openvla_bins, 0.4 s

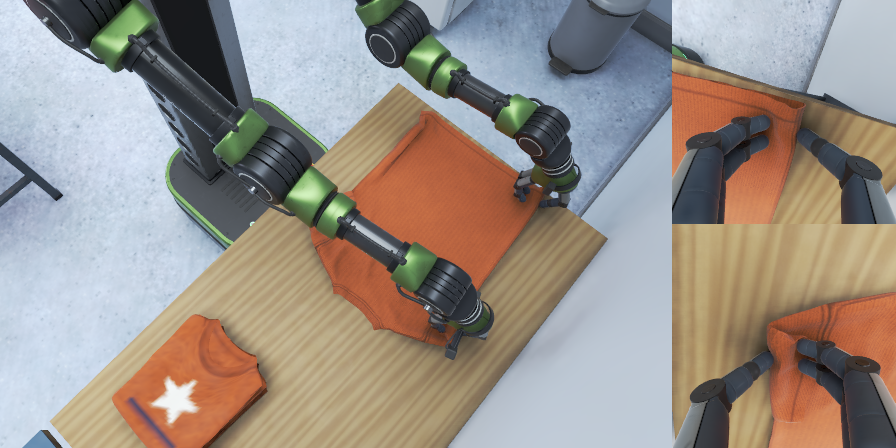R 239 208 1079, -1 35 93, -92 -37 14, 24, tips 0 -20 146, 12 22 146, -12 22 146. L 440 -57 1181, 0 35 94, 86 47 -18, 28, tips 0 22 145, 12 -23 146, -12 -23 146. Base. Camera 1102, 1 -35 -94

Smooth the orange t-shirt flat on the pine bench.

126 127 128 128 128 128 23 128 133 128 128 125 128 128 125 128 126 127 129 128 128 128 27 128 123 128 128 132 128 128 132 128 128 128 128
